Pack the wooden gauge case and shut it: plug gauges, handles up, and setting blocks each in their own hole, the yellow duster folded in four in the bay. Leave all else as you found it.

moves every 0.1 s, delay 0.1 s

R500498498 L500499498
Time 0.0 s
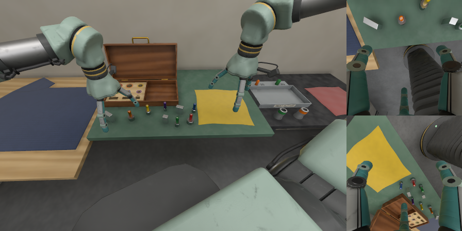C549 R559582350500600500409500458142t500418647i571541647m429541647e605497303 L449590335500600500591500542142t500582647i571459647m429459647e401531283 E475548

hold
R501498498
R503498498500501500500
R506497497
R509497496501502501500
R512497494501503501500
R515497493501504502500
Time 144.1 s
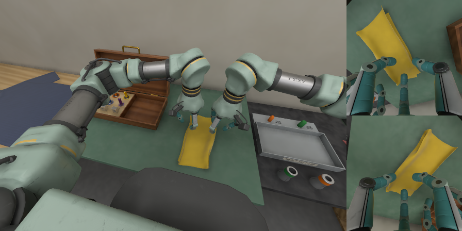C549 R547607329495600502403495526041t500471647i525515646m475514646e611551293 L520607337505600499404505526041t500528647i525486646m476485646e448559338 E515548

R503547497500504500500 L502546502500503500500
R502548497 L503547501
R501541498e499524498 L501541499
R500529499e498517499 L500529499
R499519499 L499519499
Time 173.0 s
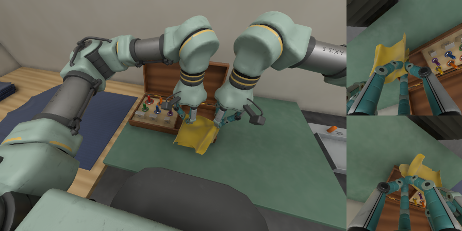C548 R541584317494600502404494527000t500496647i510503647m494505649e609537293 L515587324500600500404500527002t500506648i509494648m491494648e448545338 E515548

hold
hold
hold
hold
hold
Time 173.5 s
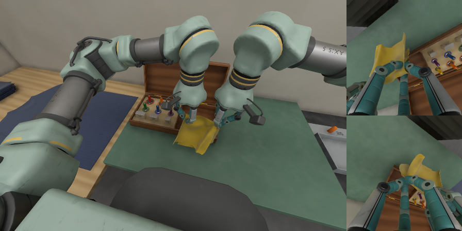C549 R541584317495600502404494527000t500496647i510503647m494505649e609537293 L515587324500600500404500527002t500506648i509494648m491494648e449545338 E515548

hold
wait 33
R499508501 L499507501
R499516504 L499516504
R499524509 L499524509
R500525513 L500525513
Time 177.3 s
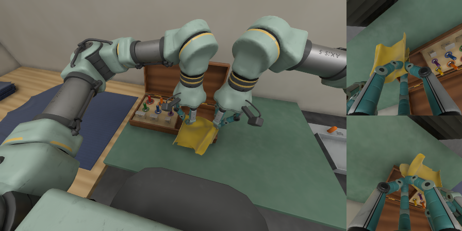C548 R541587318495600502404494527000t500496647i510503647m494505649e609538293 L515590325500600500404500527002t500506648i509494648m491494648e448547339 E515548

R502524519 L502524519
R504521523 L504521523
R507517528 L506518528
R508514531 L508514531
R509513535501499500500 L508513533501499500500
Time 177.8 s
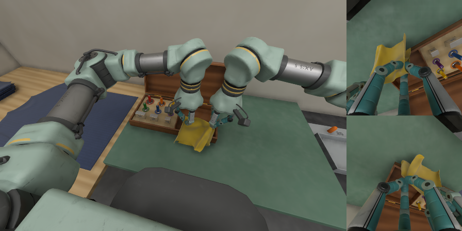C549 R543597327495600501404494527000t500496647i510503647m494505649e608545295 L516600334500600500404500527002t500506648i509494648m491494648e447553339 E515548

R509512536501498500500 L509512534501498500500
R510513536501497500500 L508513534500497500500
R509514536500497500500 L509513534500497499500
R509516536500497500500 L508515533501497500500
R509517535501497500500 L508517532501497500500
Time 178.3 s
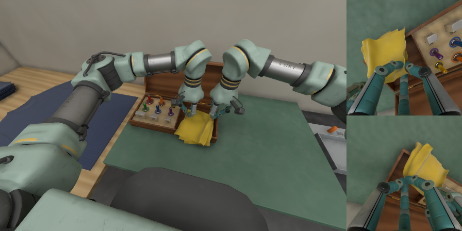C549 R547604344494600501403494524000t500496647i510503647m494505649e604547297 L520607350500600499403500524002t500506648i509494648m491494648e451555338 E515548

R509518534501497500500 L507519531501496500500
R509519533501496500500 L508520530501496499500
R508521531 L507520528
R507521528501497499500 L507520526501498500500
R506520525 L506520523501498500500
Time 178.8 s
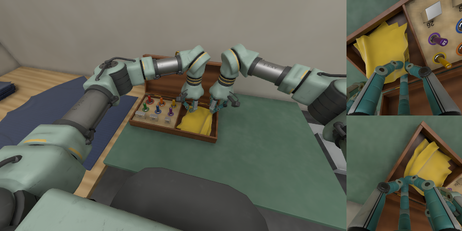C549 R551613359494600501402494519000t500496647i510503647m494505649e596552302 L524616364500600500402500519002t500506648i509494648m491494648e458559338 E515548

R506520522 L506520520
R505517518501499500500 L504517517
R503513514 L504513514
R502507508 L502507508500499500500
hold
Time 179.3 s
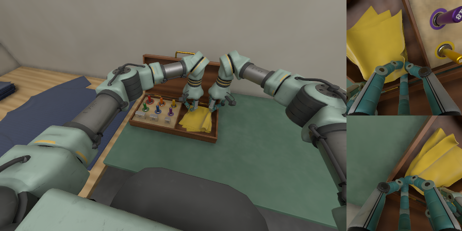C549 R554622370495600501402494516000t500496647i510503646m494505649e588557305 L526625374500600500402500517002t500506648i509494648m491494648e466563336 E515548

hold
L499499498501500500500
L499499499
hold
hold
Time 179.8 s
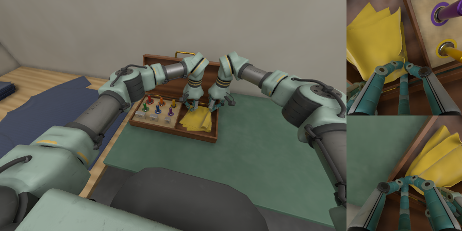C549 R554623371495600501401494516000t500496647i510503646m494505649e587557306 L527626375500600500401500517002t500506648i509494648m491494648e467564336 E515548

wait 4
R500497499t500515491m522486484 Li479513486
R500494498t500509494i487495492m515490488 L499498499t500489493i486509490m515509490
R502490498t500496498i497501497m501498495 L496492499t500504497i499502496m502502496
R504486497t500487500i505505500m492504498 L493484500t500514498i508496498m493496498
R507476495t500485500i506506501m490505498 L493472500t500515499i509495499m491495499
R507467491t500489501i507506502m490505499 L494463499t500513500i509494500m491494500
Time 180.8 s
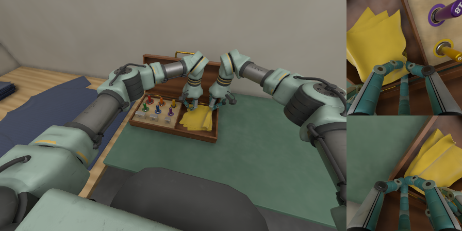C549 R554620371495600501402494516002t500492646i509504645m492505647e587556305 L526624375500600501401500517006t500510646i510495646m490495646e466562337 E515548

R507458484t500496500i504503501m495503500 L495454496t500504501i505497501m495497501
R506456477i501501500 L494451493i501499500m499499500
R505462477m500500501 L495456493
R503472482 L496467494t500499500i499500500
R501485489 L498481496
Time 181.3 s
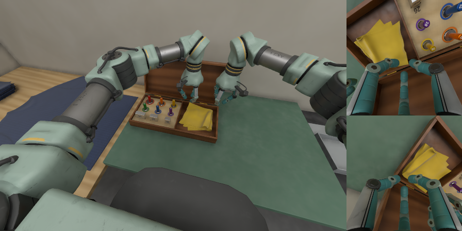C549 R558604364495600502402495516021t500482646i516509647m484509646e596545302 L523605374500600501401500517026t500521647i518489646m482489646e462550338 E515548

hold
hold
hold
L499499498
R501498497 L499497498
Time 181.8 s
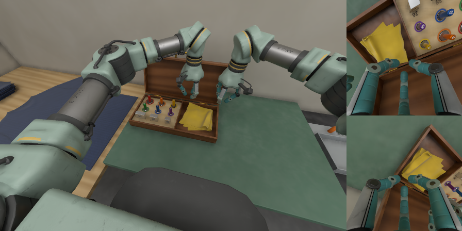C549 R558601362495600501402494516021t500482646i516509646m484509647e598543300 L523601373500600500401500517025t500521647i518489646m482489646e462547337 E515548

R505496488500499500500 L497490500502503499500
R512495478500497500500 L496479502504507499500
R520493464500495499500 L493466504508512498500
R526492453500493499500 L491456505510515498500
R530491446500492499500 L490450507512517498500
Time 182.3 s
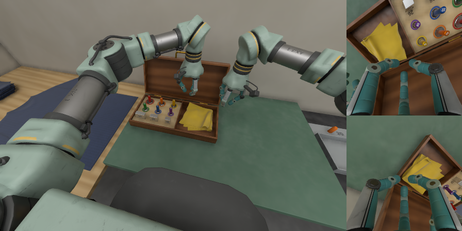C549 R562599355495600501401495513021t500482646i516509646m484509647e605542296 L522595374501600505403500524025t500521647i518489646m482489646e460544337 E515548

R531490443500491499500 L490448508513518499500
R531490443500491499500 L490449512513518500500
R531490443499491499500 L491452519513517501500
R531491443499491499500 L493457530513517501500
R532490443499491499500 L495462540513516502500
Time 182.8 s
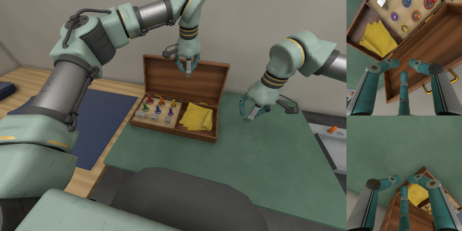C549 R576596331496600502400496500021t500482646i516509646m484509647e625540278 L518573381506597523413494549025t500521647i518489646m482489646e452530336 E515548

R532491443499491499500 L497470547511514502500
R531490443499491498500 L499478549510512502500
R531491443499491498500 L500485542508509502500
R530490444499491499500 L499490532506506502500
R529490445499492499500 L499494517504503501500
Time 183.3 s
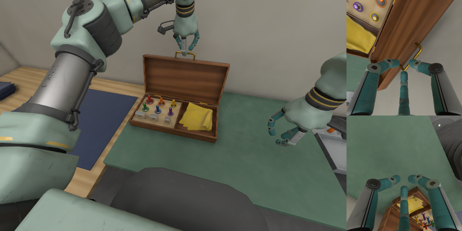C549 R590592306498600501401499486021t500482646i516509646m484509647e639538255 L517560401510592537425483564025t500521647i518489646m482489646e460524334 E515548

R527491449499492499500
R522492458499494499500 L498499500
R515494470499495499500
R508496484
R502498493
